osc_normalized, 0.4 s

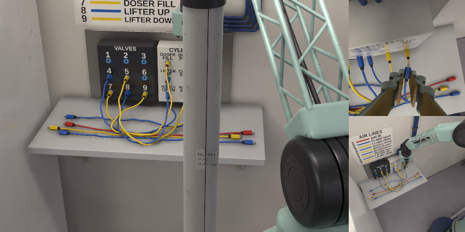R 865 270 147, 8 -4 -100, -35 -94 1, 13. Camera -681 175 856, 87 10 -48, 11 -99 -1

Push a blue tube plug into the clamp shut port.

[0.107, 0.236, -0.034, -0.003, 0.008, 0.402, 1.00]
